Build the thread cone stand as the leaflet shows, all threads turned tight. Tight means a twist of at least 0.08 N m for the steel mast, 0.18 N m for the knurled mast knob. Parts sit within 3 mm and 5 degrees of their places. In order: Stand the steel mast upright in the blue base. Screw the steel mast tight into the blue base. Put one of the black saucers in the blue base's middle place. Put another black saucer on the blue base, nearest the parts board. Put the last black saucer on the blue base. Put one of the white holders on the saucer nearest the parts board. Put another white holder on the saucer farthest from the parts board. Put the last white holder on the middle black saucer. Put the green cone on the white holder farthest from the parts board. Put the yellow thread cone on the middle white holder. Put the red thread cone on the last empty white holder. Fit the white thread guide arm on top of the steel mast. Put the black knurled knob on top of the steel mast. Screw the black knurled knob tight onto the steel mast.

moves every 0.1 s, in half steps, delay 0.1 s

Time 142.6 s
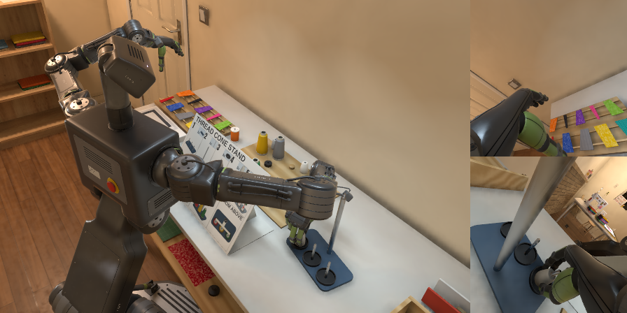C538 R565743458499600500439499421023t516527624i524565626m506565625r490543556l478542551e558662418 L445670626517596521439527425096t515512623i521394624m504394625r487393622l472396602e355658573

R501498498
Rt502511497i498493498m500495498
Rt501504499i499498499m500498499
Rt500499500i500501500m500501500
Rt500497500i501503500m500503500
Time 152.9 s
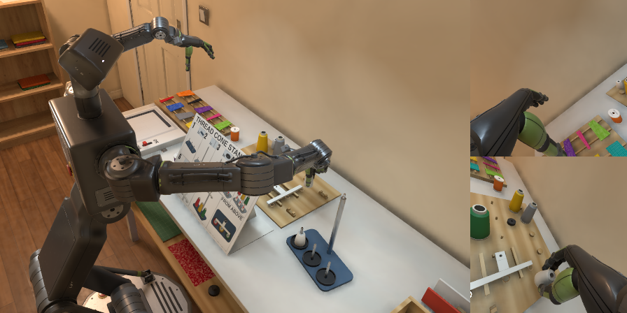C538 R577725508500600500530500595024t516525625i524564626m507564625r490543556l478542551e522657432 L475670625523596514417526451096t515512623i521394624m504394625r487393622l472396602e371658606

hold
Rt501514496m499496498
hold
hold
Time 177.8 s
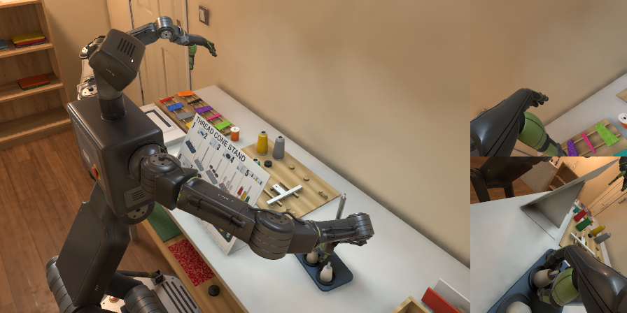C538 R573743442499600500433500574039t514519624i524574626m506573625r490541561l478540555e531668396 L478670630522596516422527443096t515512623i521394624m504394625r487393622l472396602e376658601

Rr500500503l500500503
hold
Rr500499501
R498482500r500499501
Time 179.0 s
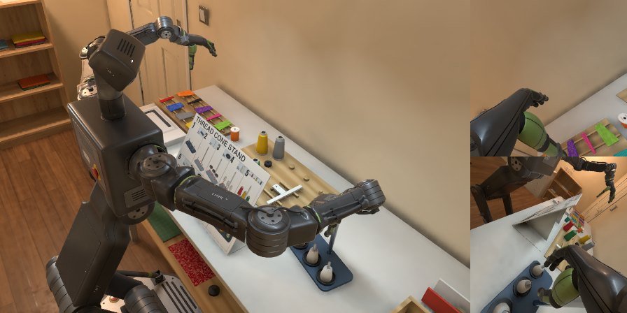C538 R573712443500600500432500573046t515517624i524577626m506577625r490540566l478539559e528661391 L478670630522596516422527443096t515512623i521394624m504394625r487393622l472396602e376658601

R462460580500470500500t500498500
R450482603500462500500e533484556
R448496611500458502500e534482568
R448498611500458500500e534486576
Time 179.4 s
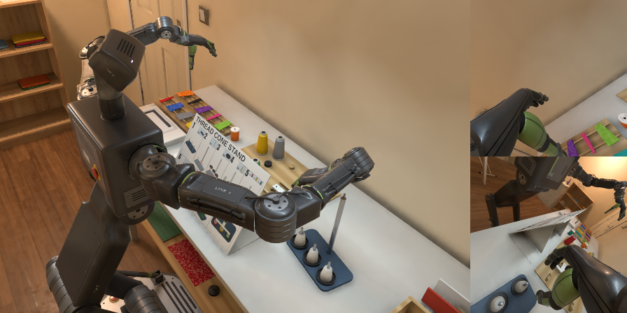C538 R565704461500600500417500555052t515514624i524580626m506580625r490540566l478539559e533658399 L478670630522596516422527443096t515512623i521394624m504394625r487393622l472396602e376658601

R446500611500458500500e531492584
R446500609500458500500e531492598
R446500609500458500500e526494608
R448500609502458500500e518496611
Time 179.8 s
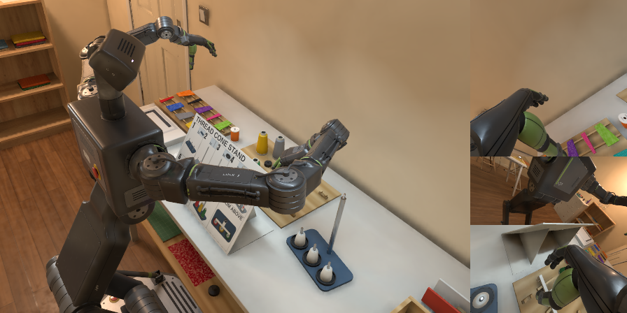C538 R553705486500600499403500526052t515514624i524580626m506580625r490540566l478539559e540655417 L478670630522596516422527443096t515512623i521394624m504394625r487393622l472396602e376658601

R448500611502458500500e509496621
R448500611502458500500e499498626
R446500609500458500500e489504636
R448498609500458500500e473504635
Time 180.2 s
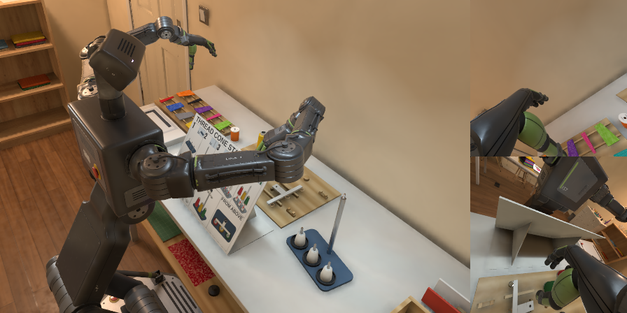C538 R544705507500600500400500498052t515514624i524580626m506580625r490540566l478539559e542654443 L477670630521596516422527443096t515512623i521394624m504394625r487393622l472396602e376658601

R448500607502458500500e460504642
R455516592502464500500e453512622
R466544566500474500500
R480560535500486498500
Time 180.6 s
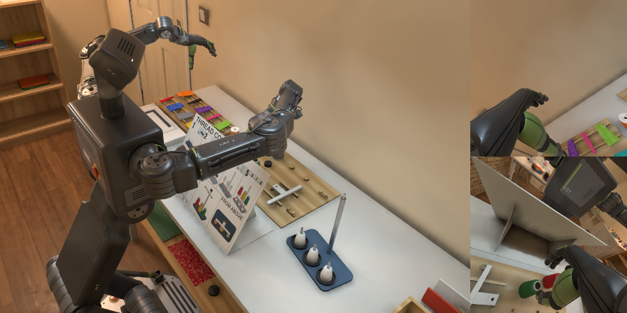C538 R532708532499600499406499466052t515514624i524580626m506580625r490540566l478539559e535655471 L477670630522596515422527443096t515512623i521394624m504394625r487393622l472396602e376658601

R493560512502494498500
R500542498
R500518494
hold
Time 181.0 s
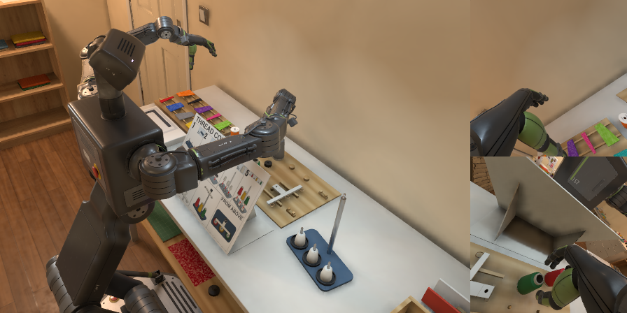C538 R531719536500600500408500462052t515514624i524580626m506580625r490540566l478539559e531662479 L478670630522596516422527443096t515512623i521394624m504394625r487393622l472396602e376658601

hold
hold
R498498498
hold
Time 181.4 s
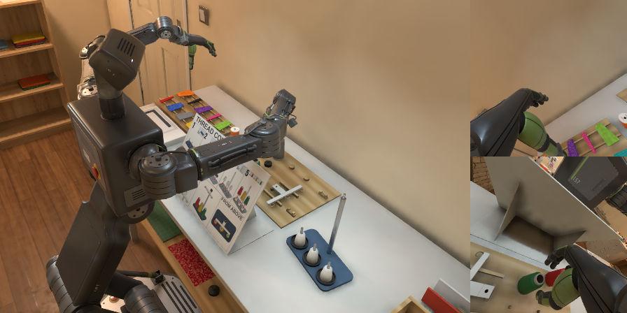C538 R531719536500600500408500462052t515514624i524580626m506580625r490540566l478539559e531663478 L477670630522596515422527443096t515512623i521394624m504394625r487393622l472396602e376658601

R500498494
hold
hold
hold
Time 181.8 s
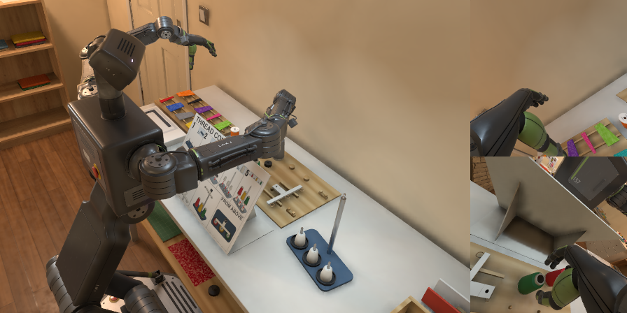C538 R531719535500600500408500462052t515514624i524580626m506580625r490540566l478539559e531663478 L477670630522596515422527443096t515512623i521394624m504394625r487393622l472396602e376658601

R498520496
R496540494
R496544494e497520510
R498536496
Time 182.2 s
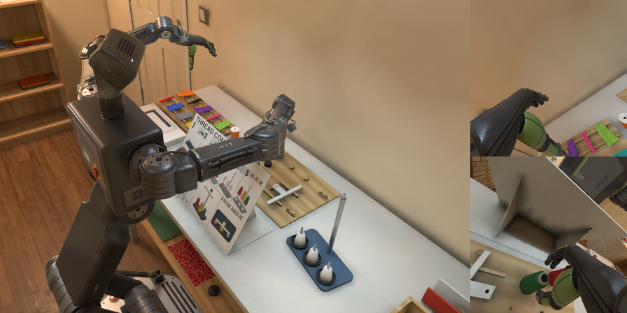C538 R530725535500600500408500462052t515514624i524580626m506580625r490540566l478539559e531665478 L477670630522596516422527443096t515512623i521394624m504394625r487393622l472396602e376658601

R498532498
R498528498
R500518496
hold
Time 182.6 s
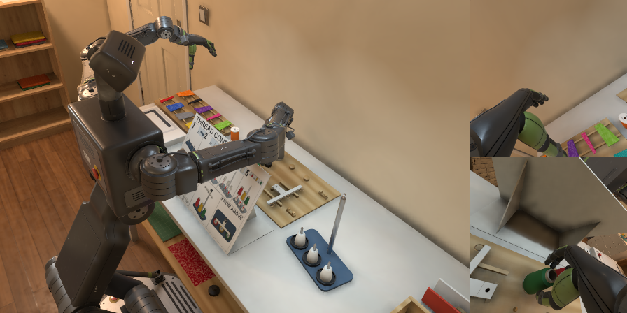C538 R530732535500600500408500462052t515514624i524580626m506580625r490540566l478539559e531669479 L477670630522596515422527443096t515512623i521394624m504394625r487393622l472396602e376658601

hold
Rt500506500i500495500m500495500
hold
Ri500495500m500495500
Rt500504500i500494500m500495500
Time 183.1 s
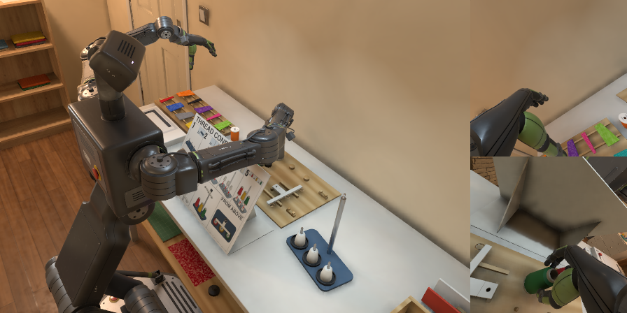C538 R530732535500600500408500462044t515518625i524577626m506576625r490540566l478539559e531669479 L477670630522596516422527443096t515512623i521394624m504394625r487393622l472396602e376658601

Rt500504500i500494500m500495500
Rt500504500i500494500m500495500
Rt500501500i500498500m500495500
Rt500499500m500498500
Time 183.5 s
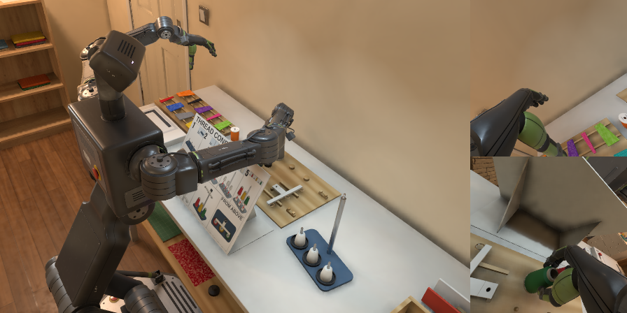C538 R531732535500600500408500462035t515521625i524571626m506571625r490540566l478539559e531669479 L477670630522596515422527443096t515512623i521394624m504394625r487393622l472396602e376658601

Rt500506499i499496499m500499499
Rt501512498i499494499m500498499r500500497l501500498
Rt501516497i499493498m500495498
Rt501514497i499492498r500500497l501501497
Rt501514497i499491498m500494498r500500497
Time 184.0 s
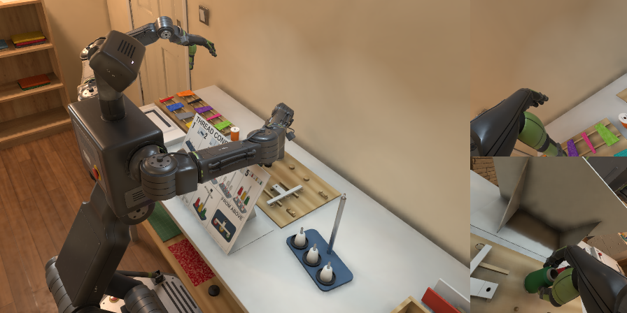C538 R531732535500600500408500462033t515522624i524570626m506570625r490540564l479539558e531669479 L477670630522596515422527443096t515512623i521394624m504394625r487393622l472396602e376658601

Rl500500498
Rr500500497l500500498
R498492496
R498466496r500500497l500501498
R500436496
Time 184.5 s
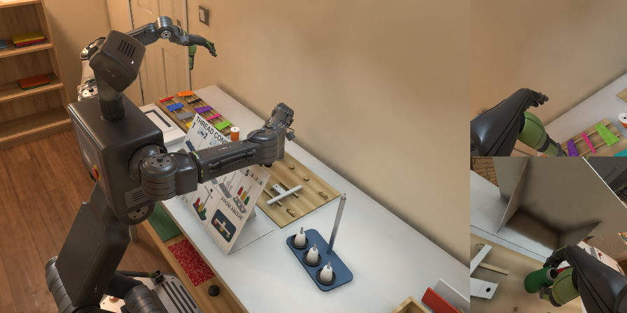C538 R530732535500600500408500462032t515522624i524570626m506569625r490540560l479540554e531669479 L477670630522596515422527443096t515512623i521394624m504394625r487393622l472396602e376658601

R503416488500502500500r500501498l500501498
R509412474500506500500e514452473
R525426441500516500500e530454436
R539444410500524502500r499501499l500501499
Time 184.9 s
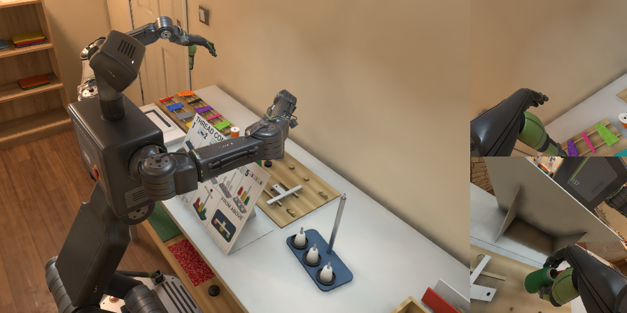C538 R531716533500600500407500464032t515522624i524570626m506569625r491541557l478541552e533661474 L477670630522596515422527443096t515512623i521394624m504394625r487393622l472396602e376659601

R548458390500528502500
R552466385500530500500e528482381
R552472385498532500500r500501499e516486383
R550472387500532500500e508492388
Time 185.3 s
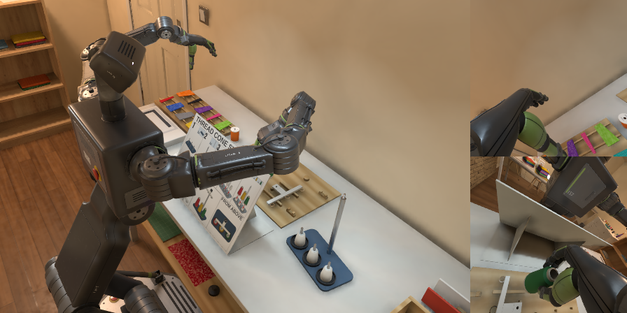C538 R541706511500600500401500483032t515522624i524570626m506569625r490542556l478542551e541655449 L478670630522596516422527443096t515512623i521394624m504394625r487393622l472396602e376659601

R548472384500530502500e498498390
R550470385500530500500e490494397
R552470385498532500500e485496409
R552470385498532500500e480500417
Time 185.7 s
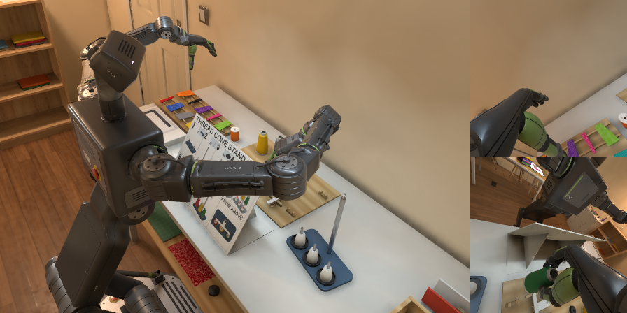C538 R553700487500600501400500507032t515522624i524570626m506569625r490543556l478542551e541653425 L477670630522596515422527443096t515512623i521394624m504394625r487393622l472396602e376658601

R550470385500530500500e478500425
R550472385500530500500e479502437
R550472387498532500500e479502447
R550470389498532500500e478498457
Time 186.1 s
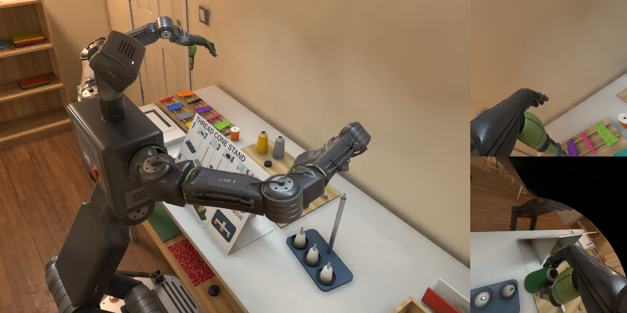C538 R563695465500600501404500527032t515522624i524570626m506569625r490543556l478542551e536654407 L477670630522596516422527443096t515512623i521394624m504394625r487393622l472396602e376658601

R546472396498528500500e485486473
R541476406500524500500e487466485
R539490412500524500500e488468491
R537512416498524498500e498488496
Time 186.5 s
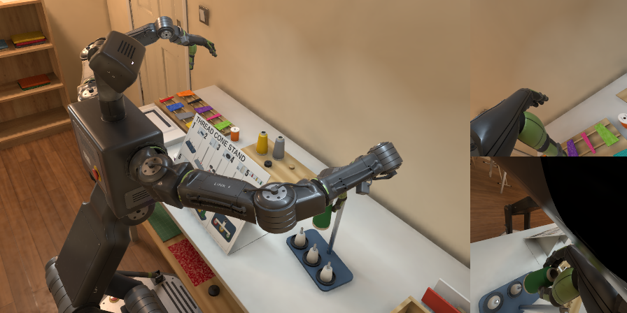C538 R575689439499600501413499550032t515522624i524570626m506569625r490543556l478542551e532651400 L478670630522596516422527443096t515512623i521394624m504394625r487393622l472396602e376659601

R528546435498518498500e498512494
R514576467e502526494
R503582490e500528494
R498570500e502522498
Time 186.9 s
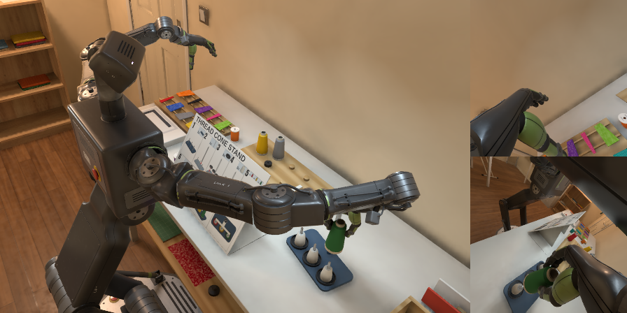C538 R581696426500600501421499561032t515522624i524570626m506569625r490543556l478542551e532652398 L477670630522596516422527443096t515512623i521394624m504394625r487393622l472396602e376659601

R498544502
R496518500
R496500500
hold
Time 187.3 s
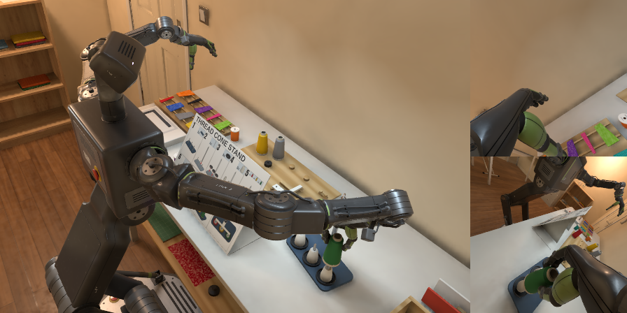C538 R581710425500600500421500561032t515522624i524570626m506569625r490543556l478542551e532655398 L478670630522596516422527443096t515512623i521394624m504394625r487393622l472396602e377659601

hold
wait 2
R498496502
R496496504
R496496502
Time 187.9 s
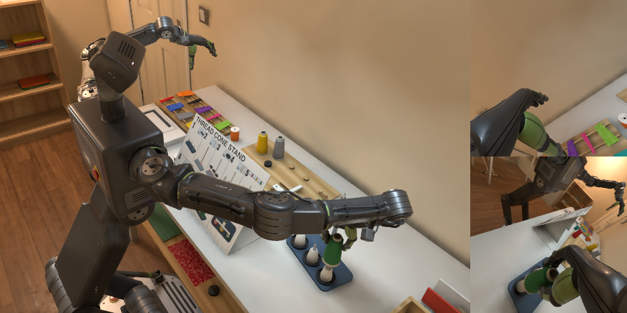C538 R581709425500600500421500561032t515522624i524570626m506569625r490543556l478542551e532655398 L478670630522596516422527443096t515512623i521394624m504394625r487393622l472396602e377659601

hold
hold
R496508498
R496518498500502500500
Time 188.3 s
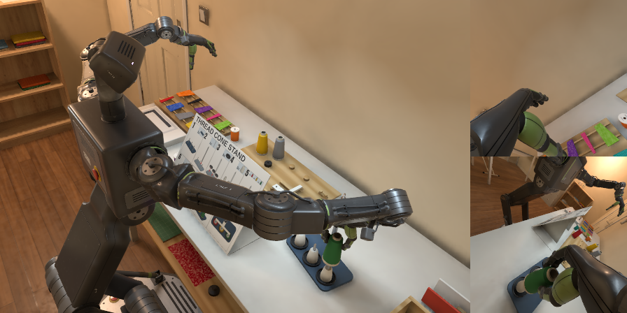C538 R581709426500600500421500561032t515522624i524570626m506569625r490543556l478542551e532655398 L478670630522596516422527443096t515512623i521394624m504394625r487393622l472396602e377659601

R496528498
R496536500
R498550500
R498558500
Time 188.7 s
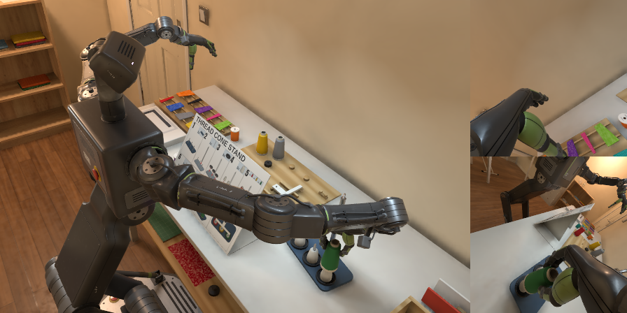C538 R581717425500600500421500561032t515522624i524570626m506569625r490543556l478542551e532657397 L478670630522596516422527443096t515512623i521394624m504394625r487393622l472396602e377659601

R498550500
R498536500
R498528500t502514497
R496522500
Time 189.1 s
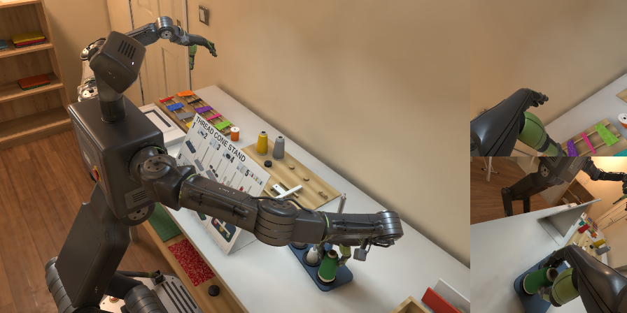C538 R581728425500600500421500561032t515522624i524570626m506569625r490543556l478542551e533661399 L478670630522596516422527443096t515512623i521394624m504394625r487393622l472396602e377659601

R496510500
hold
hold
R498498500t501507499i500496499m500497499
Rt499500500i500499500m500499500
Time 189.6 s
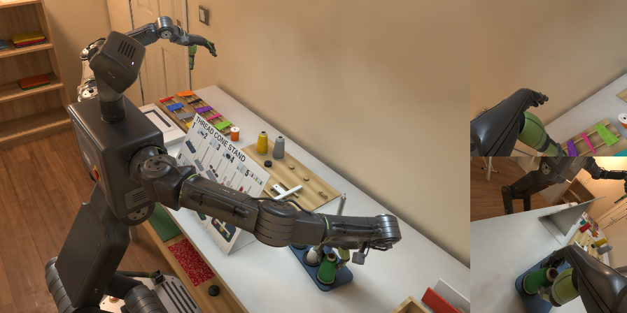C538 R581730425500600500421500561032t515522624i524570626m506569625r490543556l478542551e533663399 L478670630522596516422527443096t515512623i521394624m504394625r487393622l472396602e376659601

Rt500498500i500502500m500502500
Rt500496500i500504500m500504500
Rt500494500i500509500m500508500r500499502l500499501
Rt500496500i500507500r500497503l501498505
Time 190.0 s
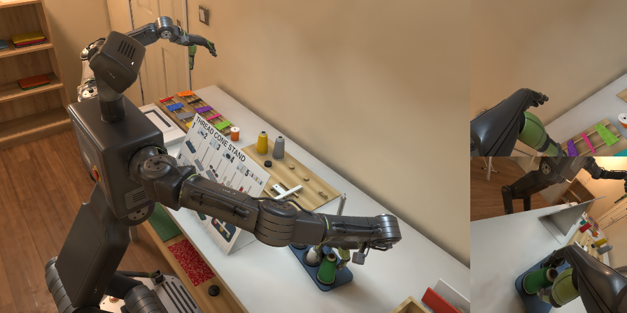C538 R581730425500600500421500561037t515519625i524572626m506571625r490543556l478542551e533663399 L478670630522596516422527443096t515512623i521394624m504394625r487393622l472396602e376659601

Ri500503500r500498506l500499503
Rr500499504l501498503
Rl501498503
Rr500500502
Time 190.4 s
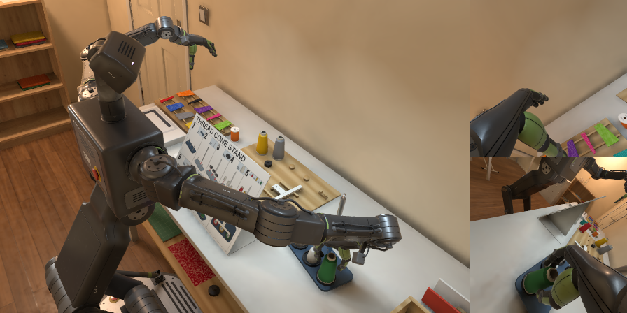C538 R581730425500600500421500561047t515516625i524578626m506578625r490540562l479539555e533663399 L478670630522596516422527443096t515512623i521394624m504394625r487393622l472396602e376659601

Rr500500502l500500502
Rr500500502l500500502
Rr500500502
R498480500r500500502l500500501
R498450500
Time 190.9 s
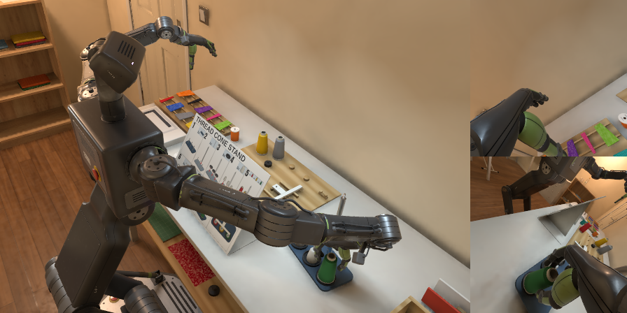C538 R581730425500600500421500561048t515515625i524578626m506578625r490540565l479538559e533663399 L478670630522596516422527443096t515512623i521394624m504394625r487393622l472396602e377659601

R496424500
R496408500
R496402502
R495400510
